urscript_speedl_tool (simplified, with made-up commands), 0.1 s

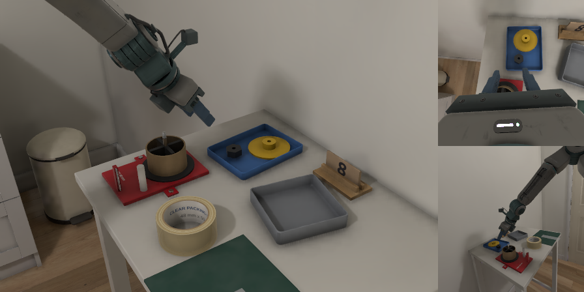R -62 475 890, 43 82 38, 67 0 -75, 50. Base. Camera 1457, -2 53 85, 100 4 0

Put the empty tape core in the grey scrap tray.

speedl(in_tool([-0.116, -0.084, -0.150, 0.07, -0.03, -0.14]), a=5)
rq_move(140)
set_base([0.000, 0.000, 0.00])
